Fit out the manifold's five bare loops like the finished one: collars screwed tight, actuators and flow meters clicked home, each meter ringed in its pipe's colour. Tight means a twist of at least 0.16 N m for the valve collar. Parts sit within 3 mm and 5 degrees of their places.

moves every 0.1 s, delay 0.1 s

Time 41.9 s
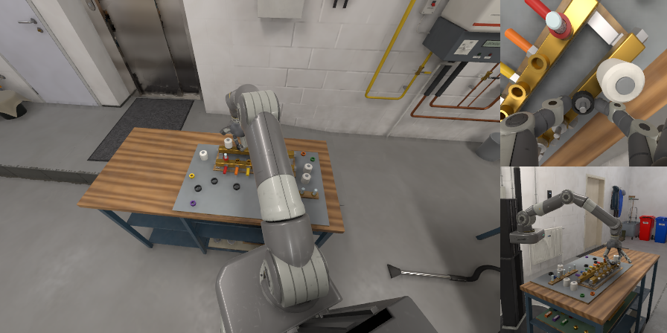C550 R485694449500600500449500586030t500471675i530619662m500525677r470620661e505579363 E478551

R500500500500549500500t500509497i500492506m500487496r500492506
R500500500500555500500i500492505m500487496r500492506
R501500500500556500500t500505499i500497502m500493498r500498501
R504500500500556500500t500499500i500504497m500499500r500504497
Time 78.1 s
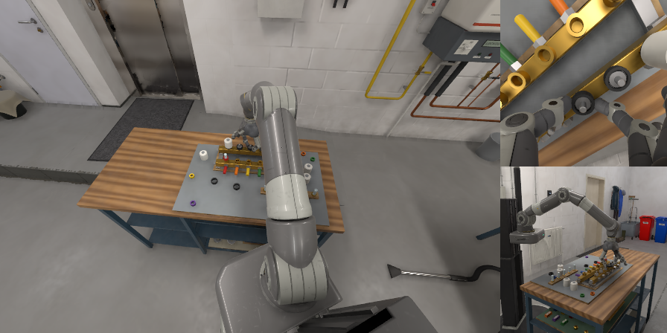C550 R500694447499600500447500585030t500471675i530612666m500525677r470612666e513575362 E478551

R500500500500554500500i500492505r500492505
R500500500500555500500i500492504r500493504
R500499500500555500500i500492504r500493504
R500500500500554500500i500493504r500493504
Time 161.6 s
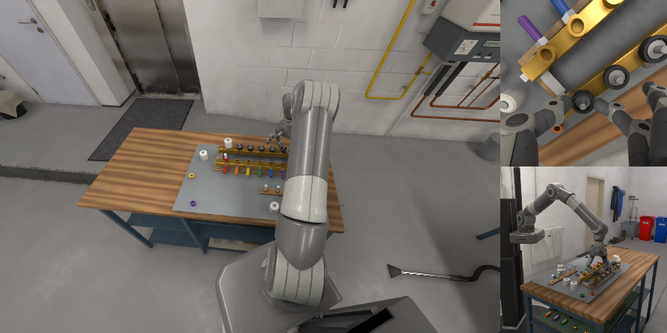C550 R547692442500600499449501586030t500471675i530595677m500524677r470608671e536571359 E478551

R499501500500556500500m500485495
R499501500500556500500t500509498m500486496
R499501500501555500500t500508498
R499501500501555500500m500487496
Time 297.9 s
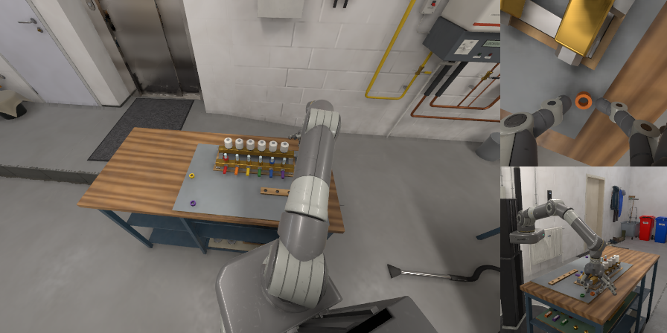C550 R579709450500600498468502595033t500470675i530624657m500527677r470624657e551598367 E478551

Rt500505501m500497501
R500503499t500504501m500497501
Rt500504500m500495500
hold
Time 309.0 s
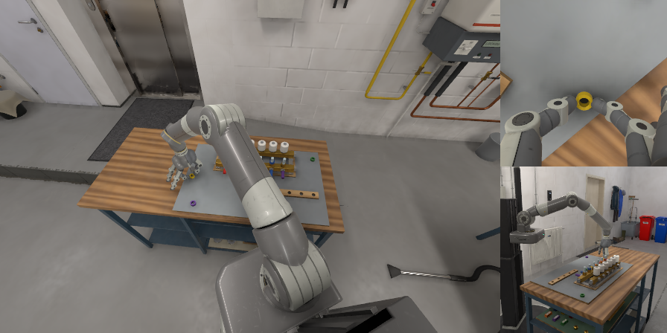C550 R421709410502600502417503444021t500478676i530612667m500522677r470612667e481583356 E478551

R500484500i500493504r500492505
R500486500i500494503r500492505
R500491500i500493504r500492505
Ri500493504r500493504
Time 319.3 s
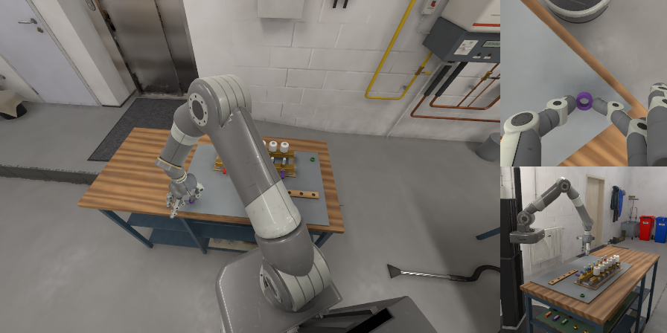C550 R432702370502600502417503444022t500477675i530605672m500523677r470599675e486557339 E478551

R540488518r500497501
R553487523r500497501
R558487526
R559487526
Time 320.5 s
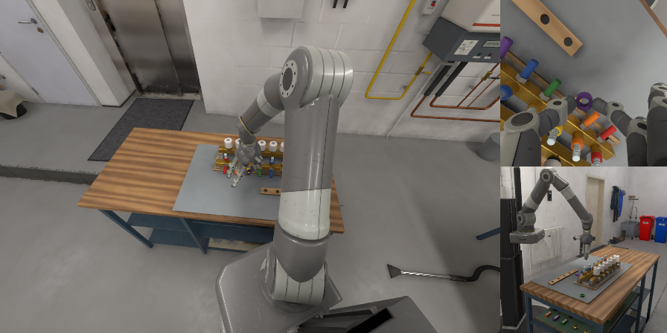C550 R505686402502600501417502445022t500477675i530605672m500523677r470595676e530546337 E478551

R559489527
R559490527
R559491526
R556494525
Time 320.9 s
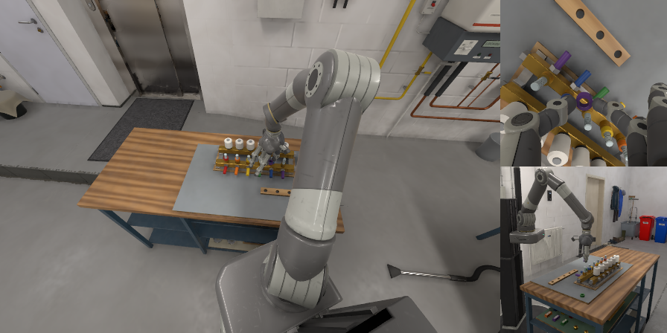C550 R531681414502600501417502445022t500477675i530605672m500523677r470595676e542548338 E478551

R542502519
R525509512
R510507505
R503502501
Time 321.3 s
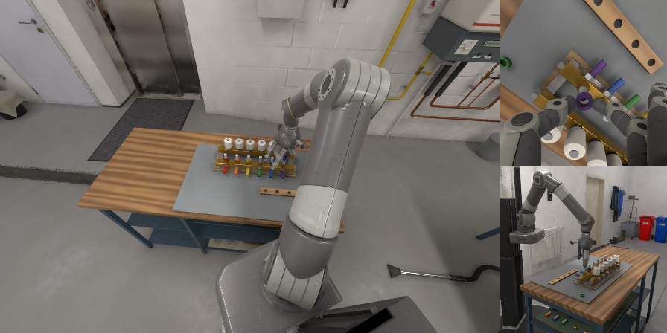C550 R544683419502600501417502445022t500477675i530605672m500523677r470595676e548553341 E478551

hold
hold
R499500501
R498501501499500499500
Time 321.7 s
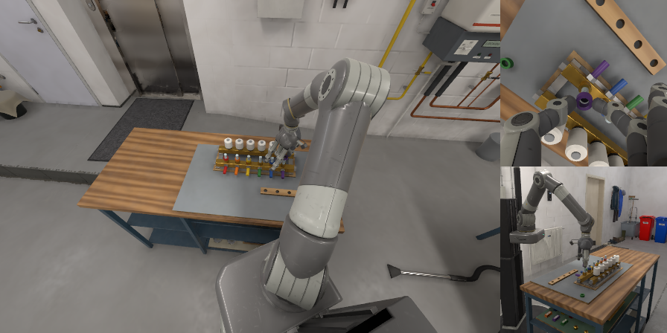C550 R544683419502600501417503445022t500477675i530605672m500523677r470595676e548553341 E478551

R499502501
R499503500500500500500
R500504500
R500504500
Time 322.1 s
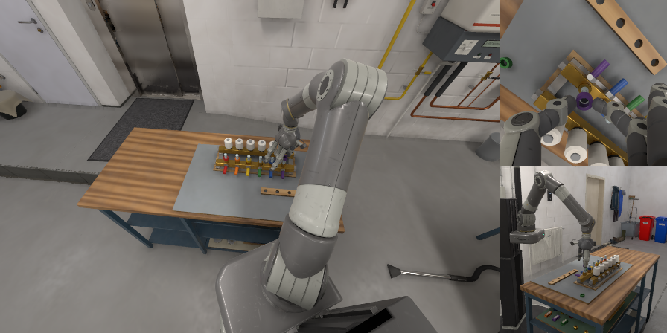C550 R544684420503600501417503445022t500477675i530605672m500523677r470595676e547554342 E478551

R500506500
R500509500
R500511500
R500512500
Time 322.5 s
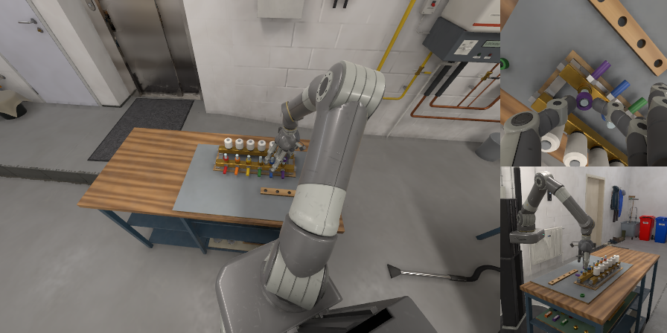C550 R544688420503600501417503445022t500477675i530605672m500523677r470595676e548555344 E478551

R500512500
R500511500
R500508500
R500505499
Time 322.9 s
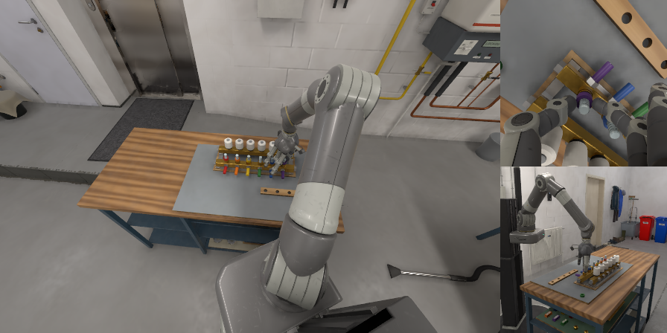C550 R544693420503600501417503445022t500477675i530605672m500523677r470595676e548558346 E478551

hold
R500500500
hold
hold
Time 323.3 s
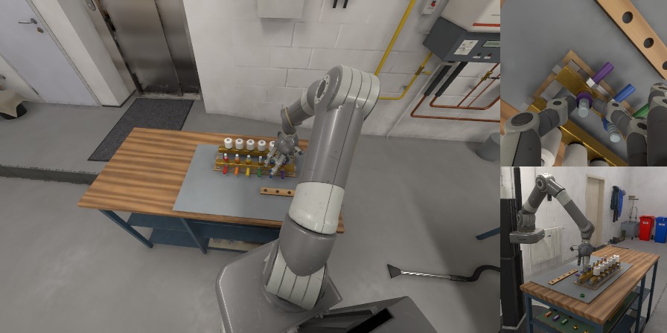C550 R544693420503600501417503445022t500477675i530605672m500523677r470595676e548558346 E478551

Rt500504499i500502498m500495499
Rt500501500i500501499m500498500
Rt500499500i500501500m500501500
Rt500498500m500502500
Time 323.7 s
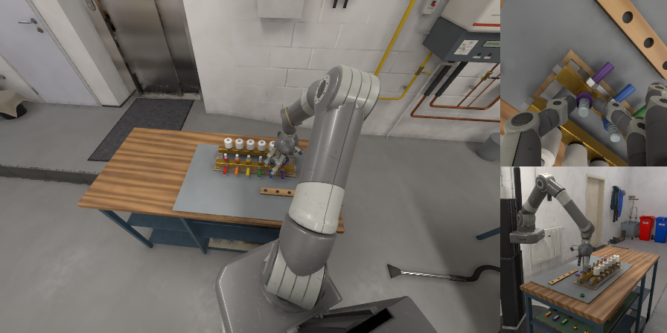C550 R544693420503600501417503445024t500476676i530602674m500524678r470595676e548558346 E478551

Rt500496500m500503500
Rt500495500m500504500
Rt500494500i500510493r500514493
Ri500513491r500520489
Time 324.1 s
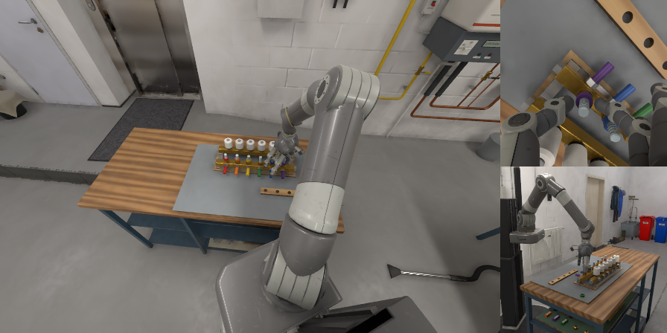C550 R544693420503600501417503445033t500472676i530607671m500528678r470598675e548558346 E478551

R500497500t500497500i500515489m500501500r500519488
R500487500500501500500i500511491m500501500r500515489
R504474501500504500500i500507494r500511492
R516463507500515500500i500504496r500507494
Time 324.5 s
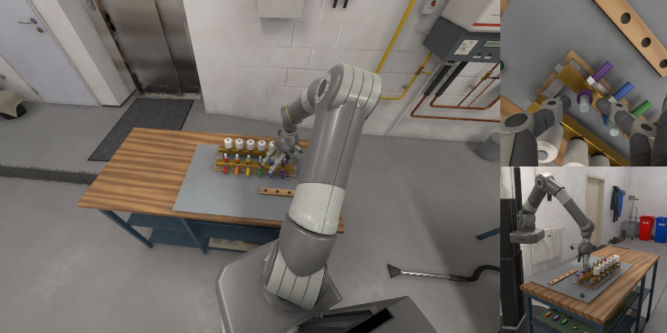C550 R545687420503600501415503447037t500469676i530621660m500529678r470621660e548555343 E478551

R531460513500528500500i500504496r500503497
R544472519500540501500r500503497
R552488523500548501500i500505496r500503497
R556500524499551500500
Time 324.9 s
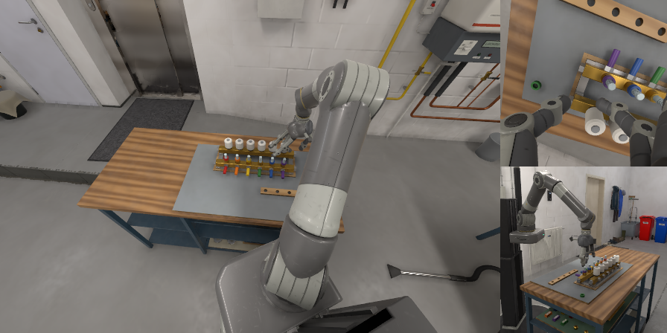C550 R563675428502600500400502502037t500469676i530622660m500529678r470621660e549556344 E478551

R556507524500551500500i500503497r500503497
R553517523501548499500r500503497
R548530520500543499500
R533547514500529499500r500503497
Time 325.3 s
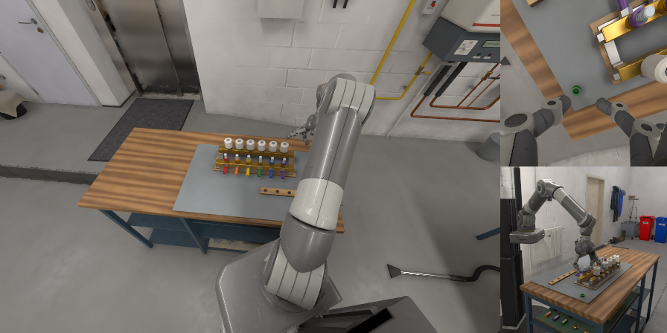C550 R586682437501600497427503569037t500469676i530625657m500529678r470619662e555572355 E478551

R518555507501515499500r500503497
R506547502501506499500r500506495
R501531500r500507494
R499516500r500505496
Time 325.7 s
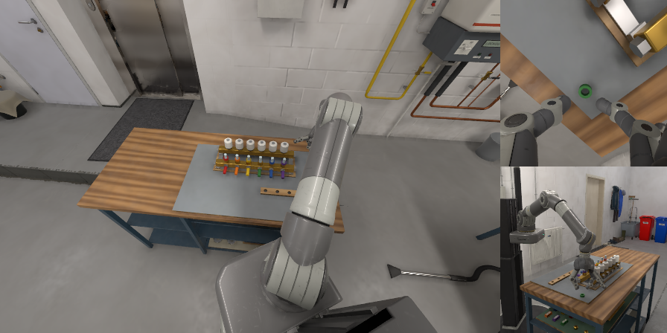C550 R591702439501600497438504579037t500469676i530625657m500529678r470622660e558585360 E478551

Rr500503497
R500500499501500500500
hold
hold
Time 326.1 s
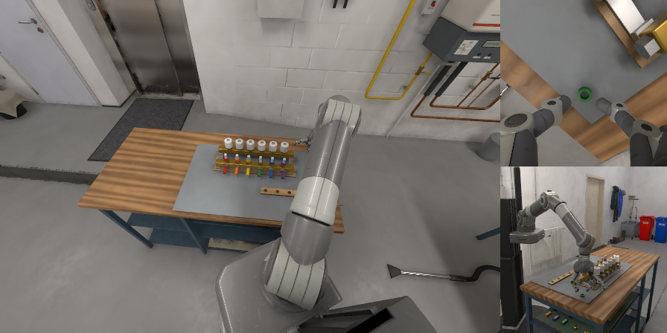C550 R591703439502600498438503579037t500469676i530625657m500529678r470624657e558585360 E478551

R499511501500499500500
R499520501
R499520500t500503499i500498502m500495499r500498502
R500511500501500500500t500503500i500500501m500497500r500500501
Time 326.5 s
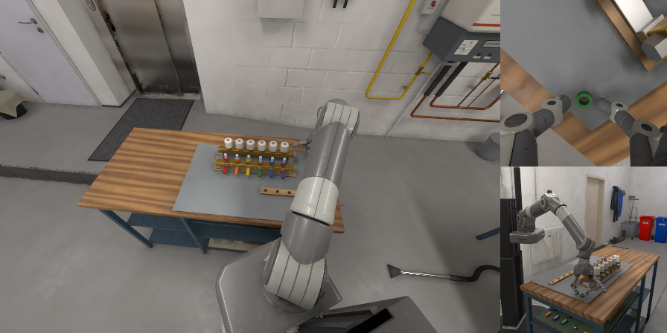C550 R590709439501600497438503578036t500469676i530624657m500528678r470625657e559589362 E478551

R500505500t500505500m500491500
Rm500497501
Rt500504500m500496500
Rt500505500i500501499m500496500r500501499
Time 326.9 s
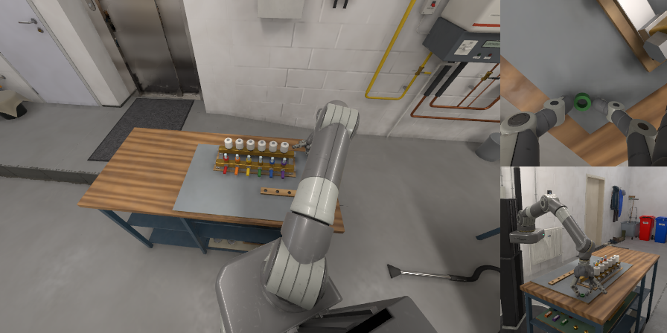C550 R590710440501600499438502578027t500474676i530623658m500524678r470623658e559589362 E478551

hold
Rt500504500
Rt500501500m500498500
Rt500504498i500499501m500494498r500499501
R500501499t500505498i500494505m500492497r500494505
R500499499i500490508m500492498r500491508
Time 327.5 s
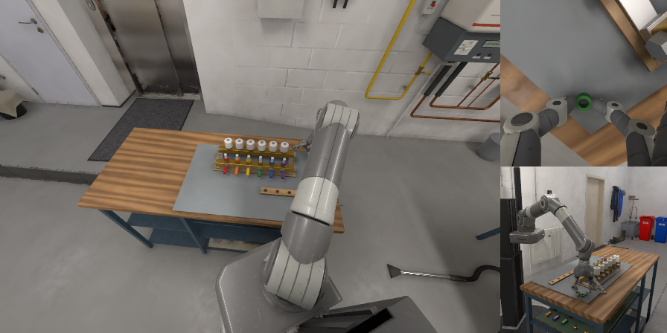C550 R591710439501600498438502578021t500477675i530621660m500521677r470621660e559589362 E478551

R500493500t500505499i500491507r500491507
R500487500i500492506r500492506
R500485500i500492505r500495504
R500486500
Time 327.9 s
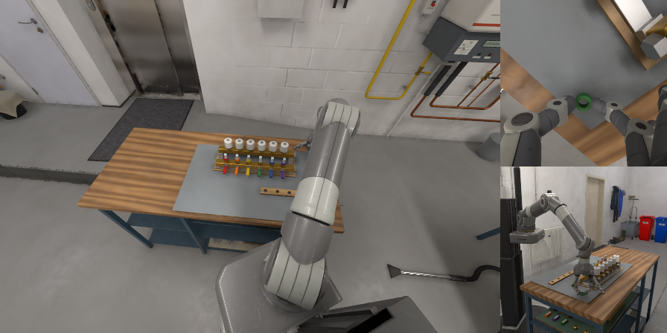C550 R591706439502600498438502578021t500477676i530610669m500521677r470609669e559587361 E478551

R500490500i500495503m500492498r500499501
Ri500494503
hold
Ri500495503
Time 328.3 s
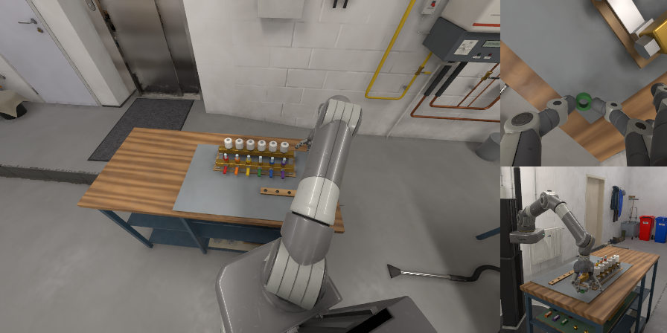C550 R591703439502600498438502578020t500477676i530602673m500521678r470607671e558585360 E478551

R500498500i500495502
R500487500
R499473500500499500500
R494455498500496500500i500497501r500501499
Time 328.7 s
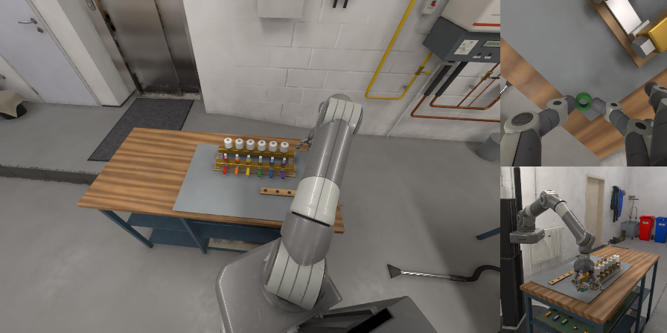C550 R590697439502600498437502578020t500477676i530597675m500521678r470607671e558582359 E478551

R486445496500493500500
R469450493499484500500
R452464490499474500500
R441481487499468500500e483469482
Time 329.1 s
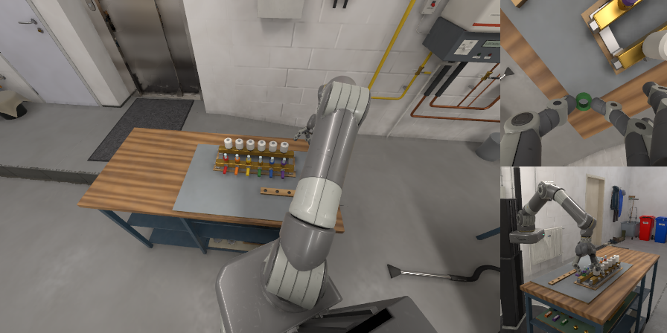C550 R578677437502600499420502560020t500477676i530595676m500521678r470603673e551566351 E478551

R436493485499465500500
R436500485499464500500
R435503486499465501500
R435506486499465501500
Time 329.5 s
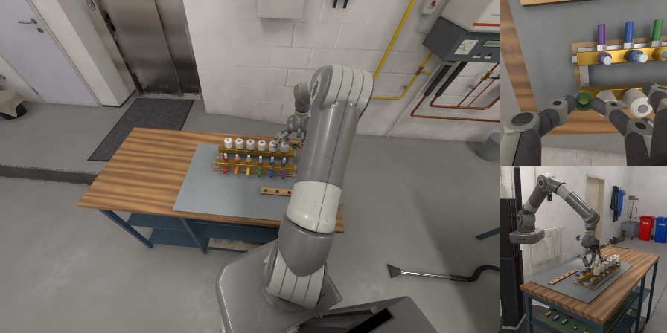C550 R550676430502600500401502510020t500477676i530595676m500521678r470603674e544556346 E478551

R436508485499465500500
R436510485499466500500
R439511486500467500500
R453511490500474501500
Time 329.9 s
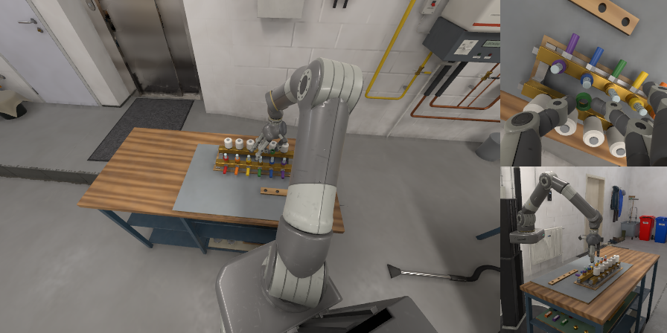C550 R522680424503600501409503458020t500477676i530595676m500521678r470603674e536553345 E478551

R470510493500483501500
R486506497500492500500
hold
hold
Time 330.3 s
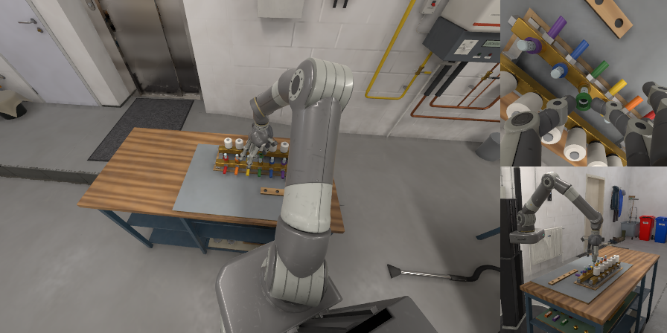C550 R513683423503600501417503444020t500477676i530595676m500521678r470603674e534554346 E478551

hold
R501500500500500501500
hold
R500501500
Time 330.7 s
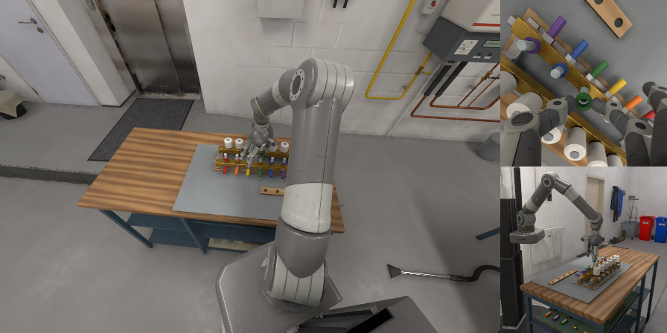C550 R513683423502600501417502444020t500477676i530595676m500521678r470603674e534554346 E478551

R499503500
R500505501
R500505500
R500506500
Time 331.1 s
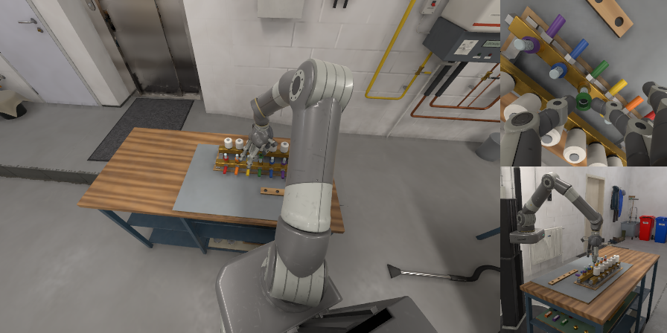C550 R513684423502600501417502444020t500477676i530595676m500521678r470603674e534555347 E478551

R500508500
R500510500
R500511500
R500512500
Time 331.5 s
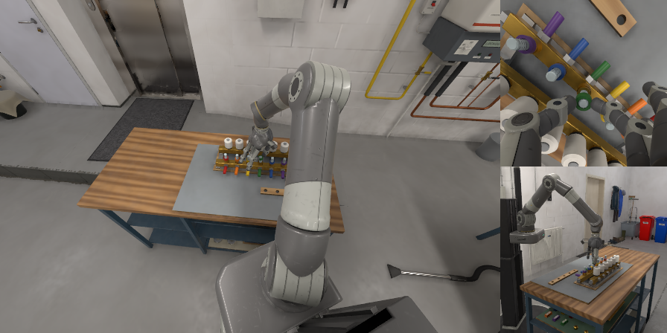C550 R513689423502600501417502444020t500477676i530595676m500521678r470603674e534557349 E478551

R500512500
R500510500
R500506500
R500503500
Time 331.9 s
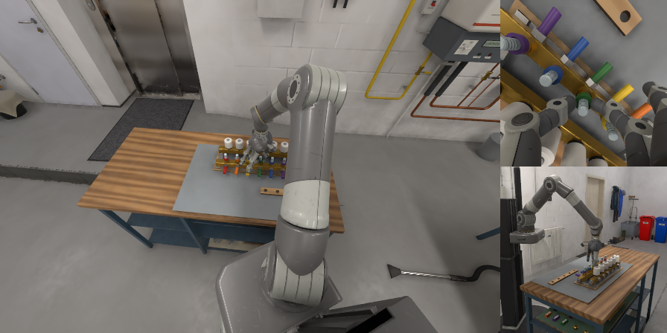C550 R513693423502600501417502444020t500477676i530595676m500521678r470603674e534559351 E478551

hold
hold
hold
Rt500503499m500496499r500503498
Rt500501500m500499500r500501500
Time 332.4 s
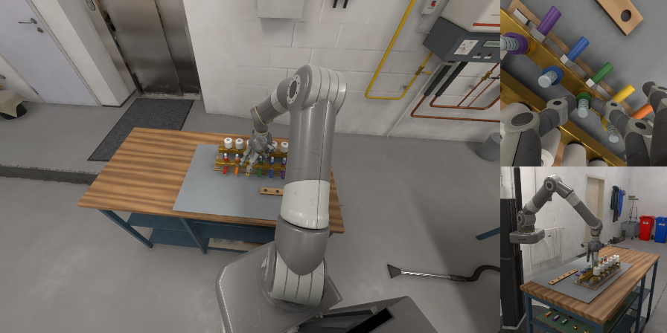C550 R513693423502600501417502444021t500477676i530595676m500521678r470603674e534559351 E478551

Rt500498500m500501500
Rt500497500m500503500
Rt500496500m500504500r500500501
Rt500493500i500509496m500507500r500506496
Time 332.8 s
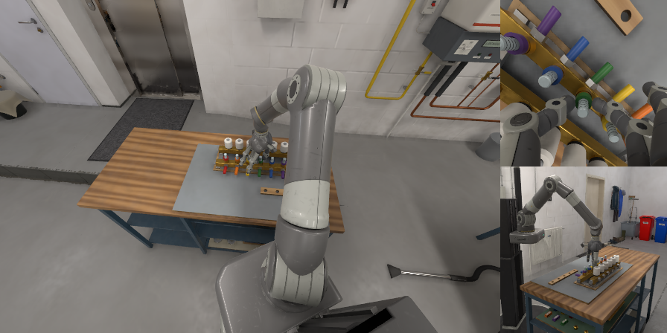C550 R513693423502600501417502444026t500474676i530595676m500524678r470603673e534559351 E478551

Ri500519490r500512492
Ri500520488r500512492
Ri500516489r500516487
R500493500i500512491r500511491
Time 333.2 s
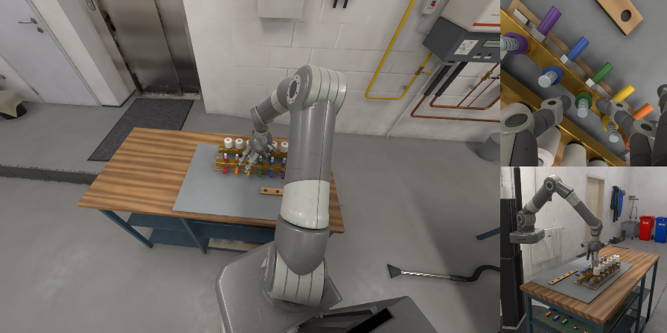C550 R513693423502600501417502444037t500469676i530615664m500529678r470615665e534559351 E478551

R500482500i500508493r500509492
R500467499i500505496
R500453498i500502498
R499446495499501500500i500504496
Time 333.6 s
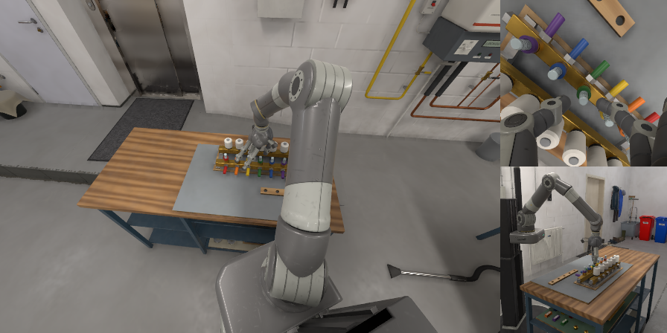C550 R513680422502600501417502444038t500468676i530622659m500529678r470624657e534553344 E478551

R497447489i500503497
R494458476499500501500i500503497
R491472463i500504496
R492488465498500501500
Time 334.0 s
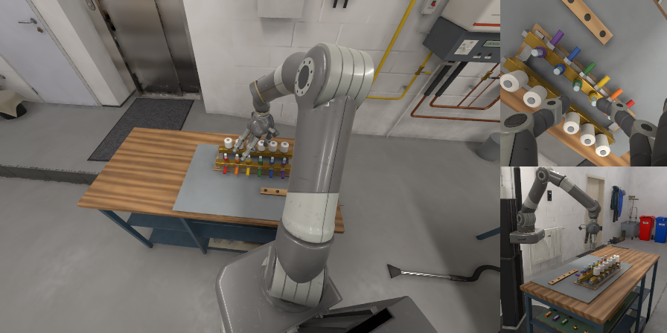C550 R511661412501600501417501445038t500468676i530622659m500529678r470624657e533541330 E478551

R493500476
R497505489
R500503496
hold
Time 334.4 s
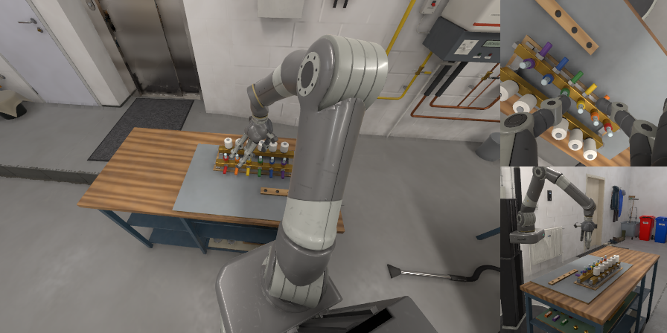C550 R509662406500600500417500445038t500468676i530622659m500529678r470624657e532539326 E478551

hold
hold
hold
hold
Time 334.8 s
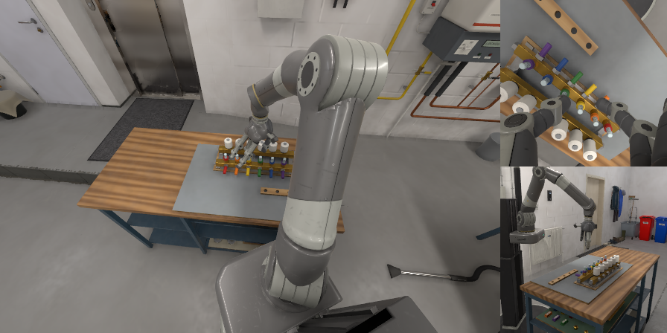C550 R509662406500600499417500445038t500468676i530622659m500529678r470624657e532539326 E478551

hold
hold
hold
hold
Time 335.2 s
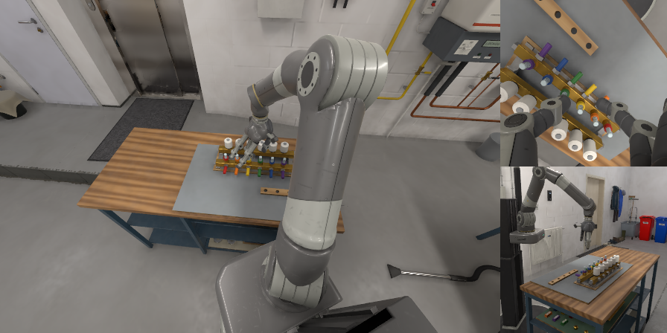C550 R509662406500600499417500445038t500468676i530622659m500529678r470624657e532539326 E478551

hold
hold
hold
hold
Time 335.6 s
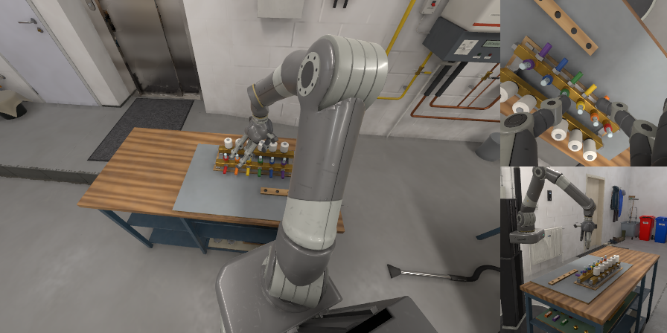C550 R509662406500600499417500445038t500468676i530622659m500529678r470624657e532539326 E478551

done
